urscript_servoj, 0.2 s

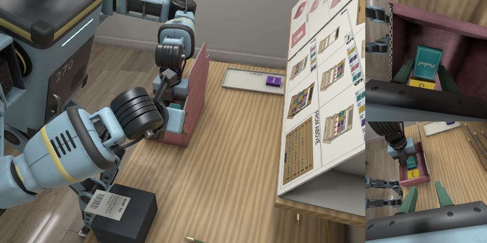R joints 103 59 -64 102 118 -74 -47, 505 -203 199, 3 71 -71, 100 -4 1, 40. L joints 104 18 -87 104 78 -92 -6, 433 20 25, 1 0 -100, 100 -3 1, 56. Torso joints 413. Base. Camera 689 -690 682, -22 69 -69, 96 27 -3
servoj([1.7966, 1.0228, -1.1127, 1.7763, 2.0679, -1.2925, -0.8213]) # right
rq_move(161) # right
servoj([1.8108, 0.3116, -1.5155, 1.8226, 1.3640, -1.6061, -0.0996]) # left
rq_move(125) # left
set_torso([0.413])
set_base([0.000, 0.000, 0.0000])

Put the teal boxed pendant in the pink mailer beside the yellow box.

servoj([1.7997, 0.3108, -1.5237, 1.8174, 1.3509, -1.5969, -0.1026]) # left
rq_move(102) # left
